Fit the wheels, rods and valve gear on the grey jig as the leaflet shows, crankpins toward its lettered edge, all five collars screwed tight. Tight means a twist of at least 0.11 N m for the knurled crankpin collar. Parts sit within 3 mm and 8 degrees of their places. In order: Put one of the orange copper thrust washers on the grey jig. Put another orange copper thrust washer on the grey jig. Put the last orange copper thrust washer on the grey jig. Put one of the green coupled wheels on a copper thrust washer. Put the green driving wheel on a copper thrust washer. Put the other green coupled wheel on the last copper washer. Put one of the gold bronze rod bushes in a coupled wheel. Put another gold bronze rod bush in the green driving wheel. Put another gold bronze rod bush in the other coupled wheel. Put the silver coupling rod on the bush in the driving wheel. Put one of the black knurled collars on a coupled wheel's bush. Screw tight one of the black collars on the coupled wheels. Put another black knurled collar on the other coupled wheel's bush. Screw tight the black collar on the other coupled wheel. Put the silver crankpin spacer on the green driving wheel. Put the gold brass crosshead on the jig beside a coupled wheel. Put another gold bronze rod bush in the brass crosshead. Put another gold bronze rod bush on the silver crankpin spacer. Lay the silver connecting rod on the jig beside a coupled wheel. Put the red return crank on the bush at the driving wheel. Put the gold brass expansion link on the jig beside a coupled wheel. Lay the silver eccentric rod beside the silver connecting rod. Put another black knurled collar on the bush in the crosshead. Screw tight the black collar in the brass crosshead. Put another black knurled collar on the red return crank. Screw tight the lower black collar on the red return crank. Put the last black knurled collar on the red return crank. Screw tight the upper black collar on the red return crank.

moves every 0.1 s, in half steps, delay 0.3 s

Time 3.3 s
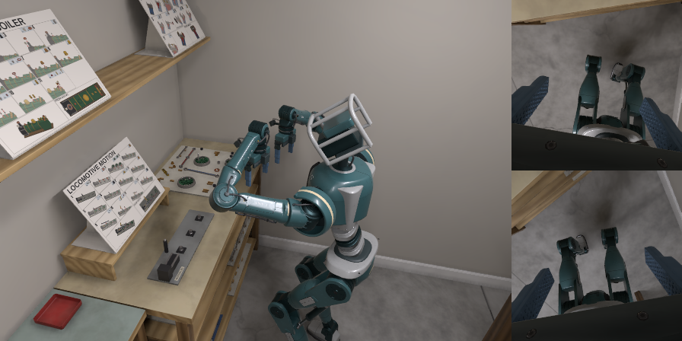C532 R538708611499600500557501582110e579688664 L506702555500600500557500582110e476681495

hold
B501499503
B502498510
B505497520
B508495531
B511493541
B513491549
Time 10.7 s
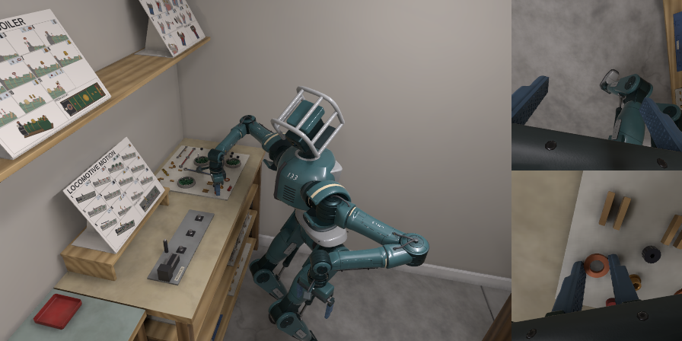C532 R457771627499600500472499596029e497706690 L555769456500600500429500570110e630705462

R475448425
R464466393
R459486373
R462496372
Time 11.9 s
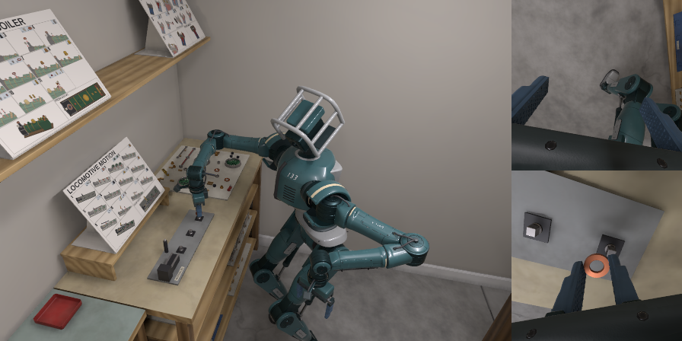C532 R439760565500600501472499596029e456705637 L555769456500600500429500570110e630705462

R464502395499500504500
R469502407
R473504424
R477508438
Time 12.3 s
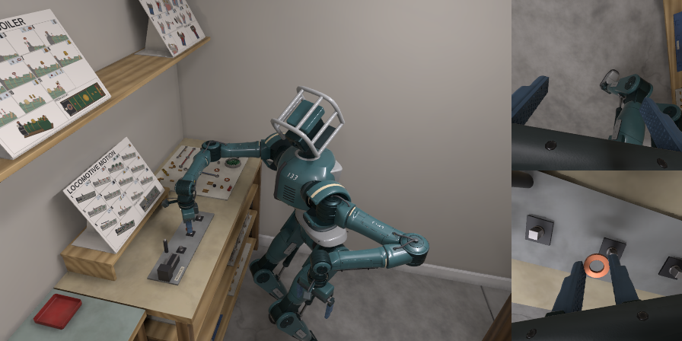C532 R433760540500600501472499596029e455706611 L555769456500600500429500570110e630705462

R484516460
R489522478
R493518494
R496510499
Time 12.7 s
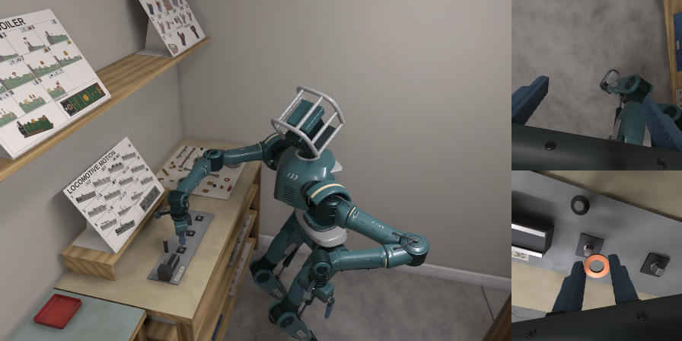C532 R429761527499600501472499596029e458706597 L555769456500600500429500571110e630705462

R498504501
hold
hold
R500500500
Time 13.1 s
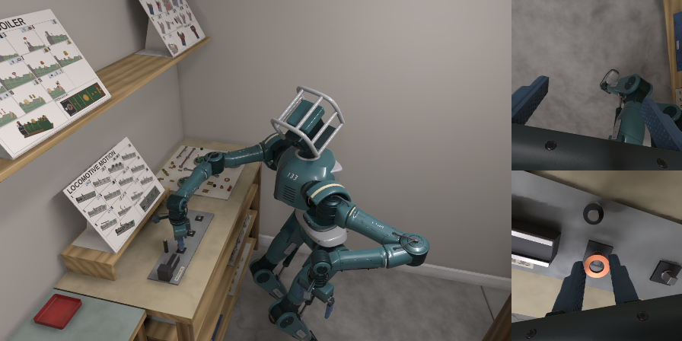C532 R428764525499600501472499596029e459708593 L555769456500600500429500571110e630705462

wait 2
R500502500
R500506500498502499500
R499508502
R499510502498500499500
R500512500
R500512500
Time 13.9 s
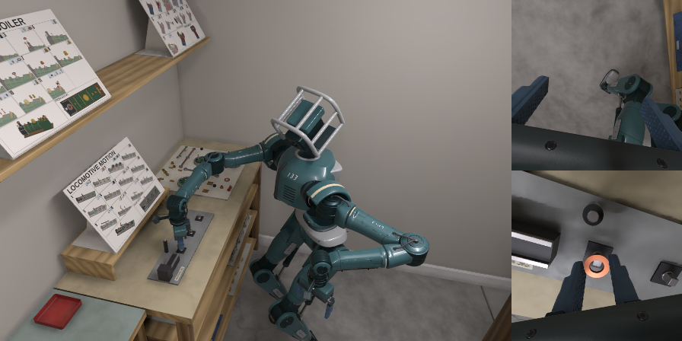C532 R428765525499600500472499596029e459708593 L555769456500600500429500570110e630705462

R500512500
R500512500
R500512500
R500510500
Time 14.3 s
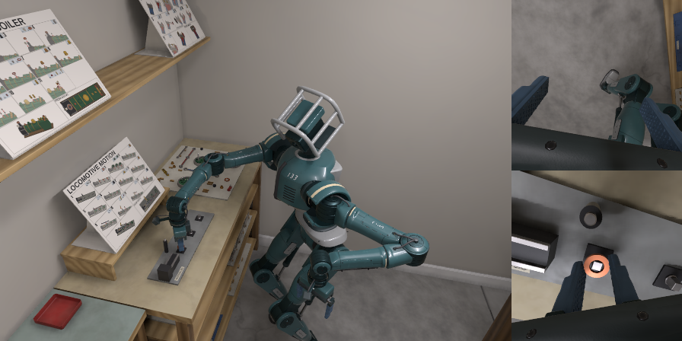C532 R428767525499600499472500596029e459709594 L555769456500600500429500570110e630705462

R500510500
R500510500
R500510500
hold
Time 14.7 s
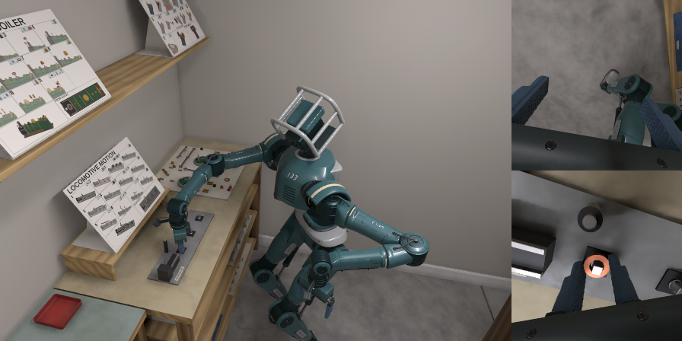C532 R428769525499600499472500596029e459710594 L555769456500600500429500570110e630705462

hold
R500500500
hold
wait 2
R500500500500500500515
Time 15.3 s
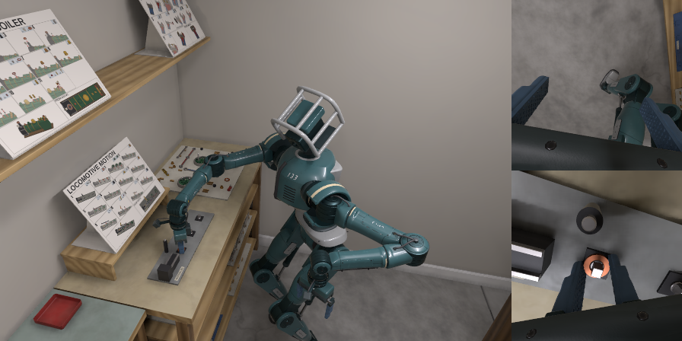C532 R428770525499600500472500596029e459711594 L555769456500600500429500570110e630705462

R500500500500500500508
hold
hold
hold
hold
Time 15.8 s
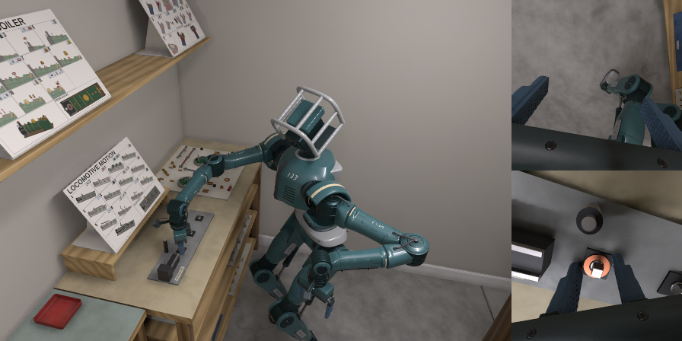C532 R428770525499600499472500596037e459711594 L555769456500600500429500570110e630705462

R500488500
R501474504
R508456525500502500500
R517446552500502500504
R527458584500504500500
R534478606501504498500
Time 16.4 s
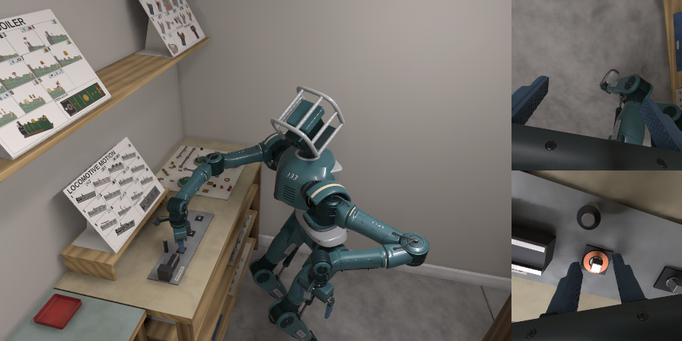C532 R429765527499600499473500596037e458708597 L555769456500600500429500570110e630705462

R538492622501506498500
R540498622501506498500
R542500623501508498500
R542502621501508498500
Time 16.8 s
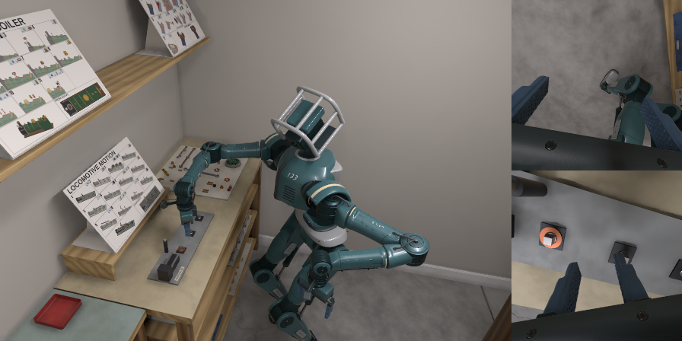C532 R434760545499600499475500597041e454706614 L555769456500600500429500570110e630705462

R542500623501508498500
R540500622501508498500
R540500622503508497500
R540502620503508497500
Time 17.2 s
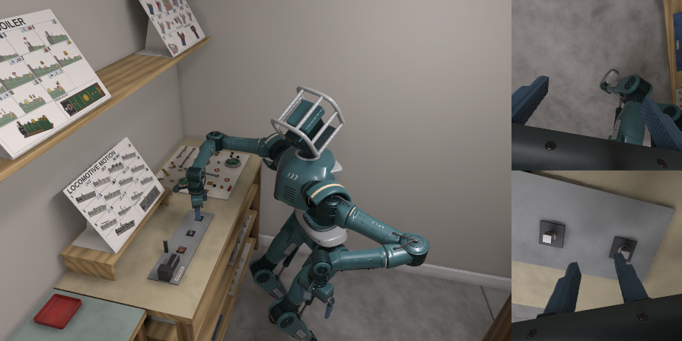C532 R442759573498600499481501598041e459706647 L555769456500600500429500570110e630705462

R540502622501508498500
R539500624501510498500
R540500622501510498500
R540500620502508499500
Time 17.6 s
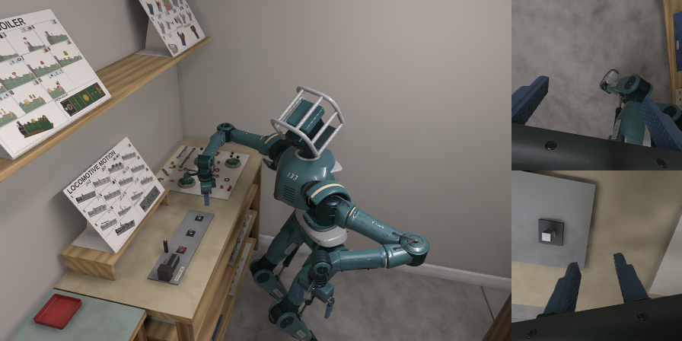C532 R449759595499600500486500599041e468706665 L555769456500600500429500570110e630705462

R540500620502506499500
R538500620502506499500
R537500609500506500500
R533500602500506500500e611496534
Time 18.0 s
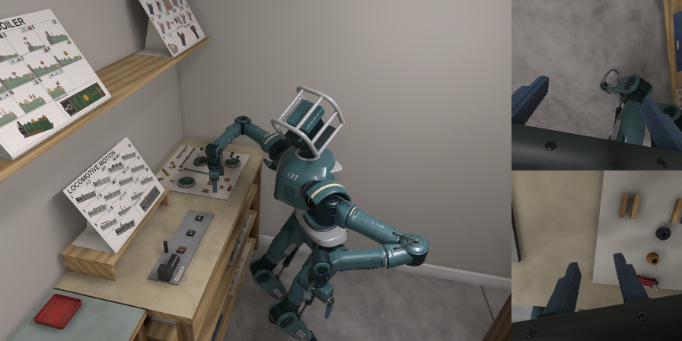C532 R458759624499600500493500600041e496704689 L555769456500600500429500570110e630705462

R530500591e596500520
R524504579501502498500e580502511
R520506563
R516510550502502501500
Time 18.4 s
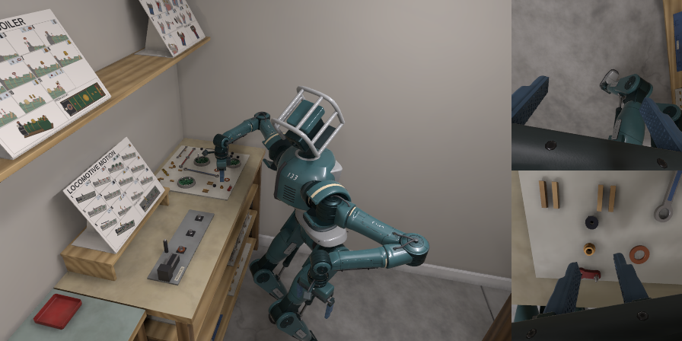C532 R464759644499600500496500600041e514703696 L555769456500600500429500570110e630705462

R511516530502502501500
R505520512
R499514502
hold
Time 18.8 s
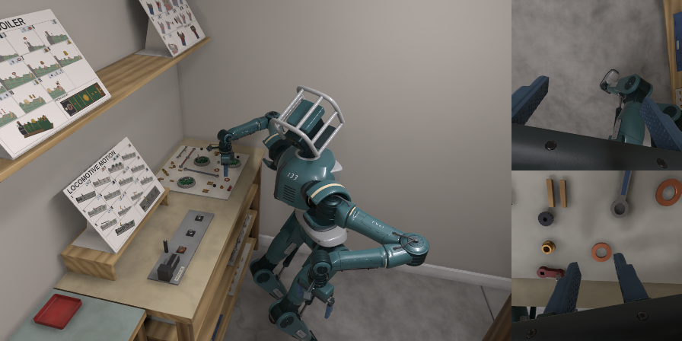C532 R467761656499600500497500600041e529703698 L555769456500600500429500570110e630705462

R500502500
hold
hold
hold
R500512500
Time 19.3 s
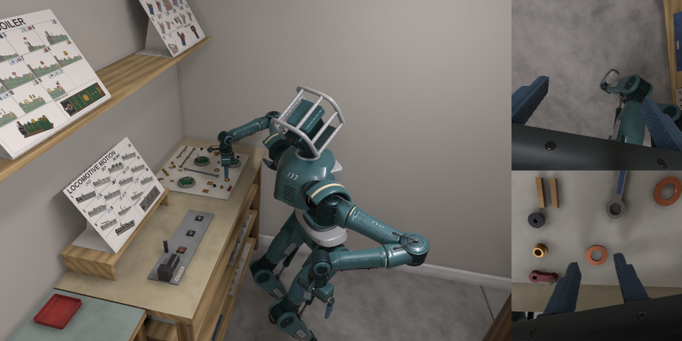C532 R468764657499600500497500600041e530703698 L555769456500600500429500570110e630705462

R502526499500502500500
R502532499
R502530499
R500524500
R500518500
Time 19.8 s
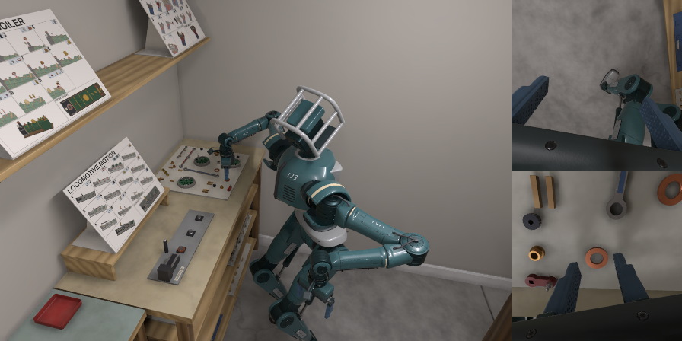C532 R468767657499600500498500600041e530702698 L555769456500600500429500570110e630705462

hold
R500502500
hold
R500500500500500500475
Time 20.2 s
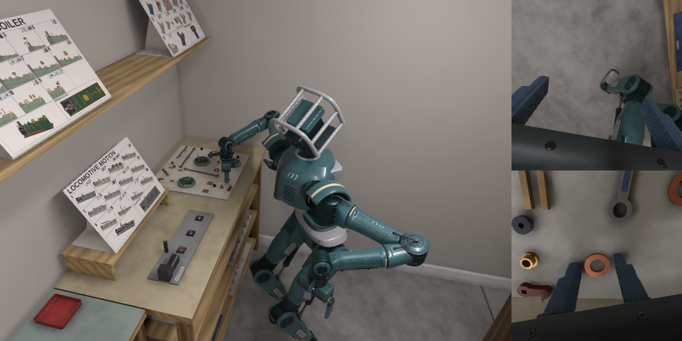C532 R468772656499600500498500600041e529702698 L555769456500600500429500570110e630705462

hold
hold
hold
hold
hold
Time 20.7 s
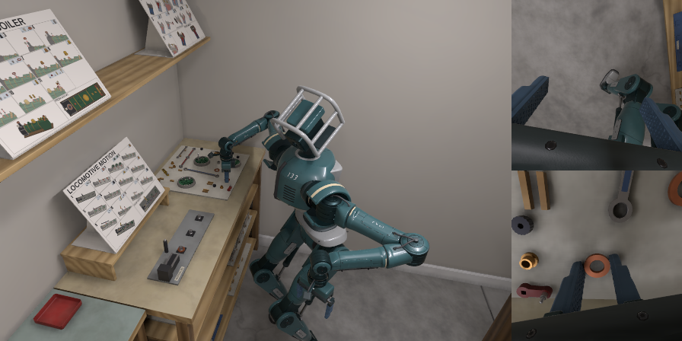C532 R468772656499600500498500600029e529702698 L555769456500600500429500570110e630705462

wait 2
R500494500
R501484498
R495462486
R488444468
R474448433
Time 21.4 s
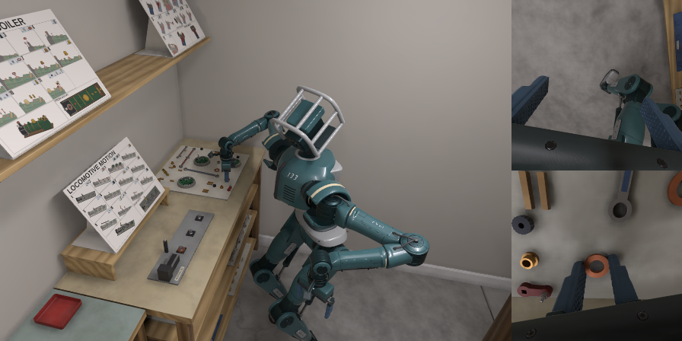C532 R468770656499600500498500600028e529702698 L555769456500600500429500570110e630705462

R464464401
R459482383
R458494379
R458500379
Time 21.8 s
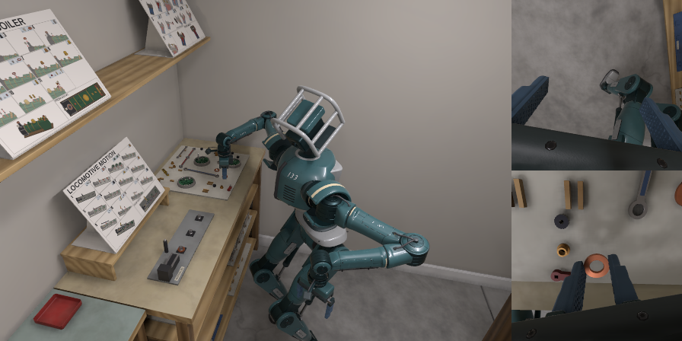C532 R464760644499600500498500600028e517703697 L555769456500600500429500570110e630705462

R456502377
R458502379e382502423 Le501500498
R458502379
R458500379
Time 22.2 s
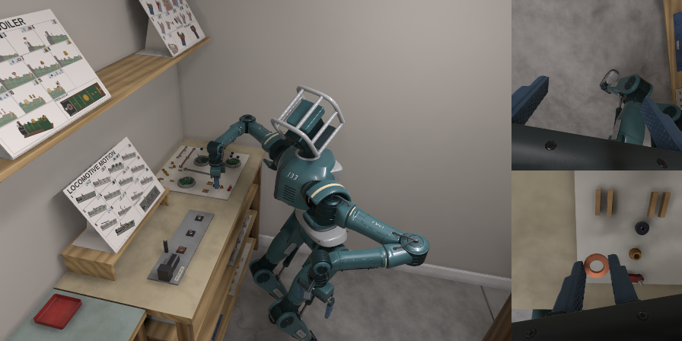C532 R455760618500600501498499600028e488705685 L555769456500600500429500570110e630705462

R458500377
R458500379498498501500
R458502379
R460502388e450496393
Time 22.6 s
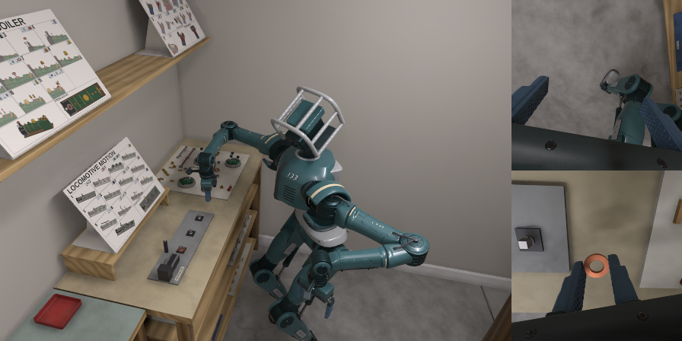C532 R447760593500600501498499600028e468705664 L555769456500600500429500571110e630705462

R462502393
R465500406
R470502418
R474506433
